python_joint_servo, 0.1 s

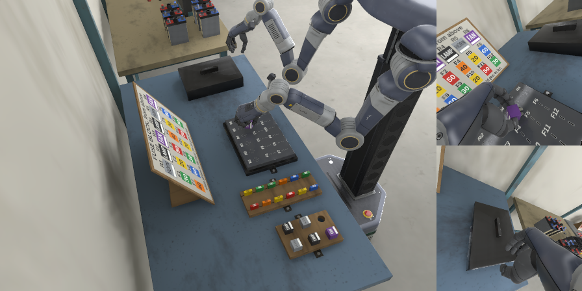R joints 19 27 29 117 -3 -105 -17, 383 -450 167, 0 1 -100, 83 -56 0, 30, tips 15 25 124, 21 69 125, 4 69 125, -12 70 122, -28 72 109. L joints -27 26 -3 92 8 -81 9, 476 -67 88, -10 -16 -98, -90 44 2, 23, tips 15 -27 124, 23 -65 125, 6 -64 126, -10 -42 56, -22 -42 51. Torso joints 589. Base. Camera 785 795 993, -13 -65 -75, -95 29 -8
right.servo_j([0.329, 0.467, 0.508, 2.047, -0.059, -1.833, -0.297])
right.gripper.move(0.030)
right.move_thumb(0.015, 0.025, 0.124)
right.move_index(0.021, 0.069, 0.125)
right.move_middle(0.004, 0.069, 0.125)
right.move_ring(-0.012, 0.070, 0.122)
right.move_little(-0.028, 0.072, 0.109)
left.servo_j([-0.468, 0.453, -0.059, 1.608, 0.135, -1.421, 0.161])
left.gripper.move(0.023)
left.move_thumb(0.015, -0.027, 0.124)
left.move_index(0.023, -0.065, 0.125)
left.move_middle(0.006, -0.064, 0.126)
left.move_ring(-0.010, -0.042, 0.056)
left.move_little(-0.022, -0.042, 0.051)
torso.move(0.589)
base.move(0.000, 0.000, 0.000)

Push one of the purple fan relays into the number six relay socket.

right.move_thumb(0.015, 0.024, 0.124)
right.move_index(0.021, 0.070, 0.126)
right.move_middle(0.004, 0.070, 0.125)
left.servo_j([-0.513, 0.481, -0.126, 1.605, -0.031, -1.464, 0.204])
left.gripper.move(0.008)
left.move_thumb(0.017, -0.048, 0.117)
left.move_index(0.023, -0.054, 0.122)
left.move_middle(0.006, -0.052, 0.120)
left.move_ring(-0.010, -0.042, 0.057)
left.move_little(-0.021, -0.041, 0.052)
